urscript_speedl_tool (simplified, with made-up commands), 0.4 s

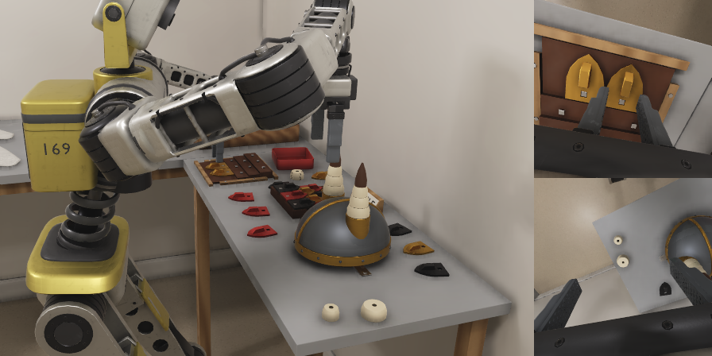R 104 317 967, 0 100 0, -13 0 99, 110. L -136 606 1707, -2 100 -1, -33 0 94, 36. Base. Camera 651, 1 37 93, 100 -2 0

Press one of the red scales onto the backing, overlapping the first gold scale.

right: speedl(in_tool([0.000, 0.000, 0.000, 0.00, 0.00, 0.00]), a=5)
right: rq_move(0)
left: speedl(in_tool([-0.007, -0.194, -0.079, 0.00, -0.01, 0.08]), a=5)
left: rq_move(172)
set_base([0.000, 0.000, 0.000])
